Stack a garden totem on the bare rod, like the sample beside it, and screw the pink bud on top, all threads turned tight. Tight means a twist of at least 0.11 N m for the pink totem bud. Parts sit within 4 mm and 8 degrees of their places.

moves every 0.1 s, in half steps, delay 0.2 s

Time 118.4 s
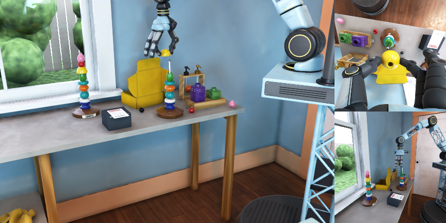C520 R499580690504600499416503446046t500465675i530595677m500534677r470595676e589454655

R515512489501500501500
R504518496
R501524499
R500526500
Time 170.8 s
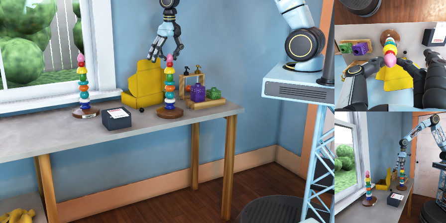C520 R502586689500600501402500479029t500472675i530595676m500525678r470599675e590452650

R500500494500598500500
R497500494500598500500
R499500496499598501500
R499500496499598501500
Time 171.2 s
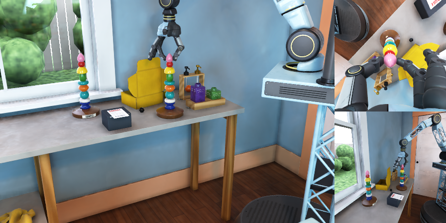C520 R502586689500600501415500553029t500472675i530595677m500525678r470599675e587451645

R499500496500598500500
R497500494500598500500
R496500496500598500500
R497500497500598500500
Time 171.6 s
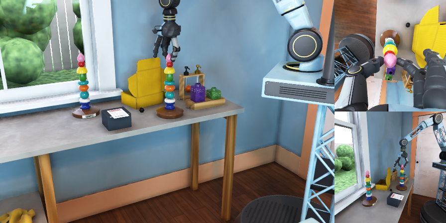C520 R502586688500600501460500592029t500472675i530595677m500525678r470599675e584452639

R497500497500598500500
R497500497499598501500
R496500498499600501500
R496500498500600500500
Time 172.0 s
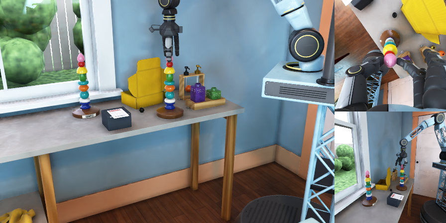C520 R502586688501600500528500596029t500473675i530595677m500525678r470599675e581452634

R494500500500598500500
R497500500500598500500
R500500503500600500500
R501500504500600500500
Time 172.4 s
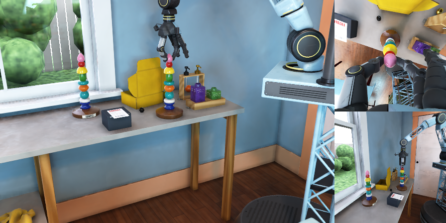C520 R502587687500600499582500557029t500472675i530595677m500525678r470599675e577453628

R501500504500602500500
R501500504500602500500
R503502503500592500500
R504502502500574500500
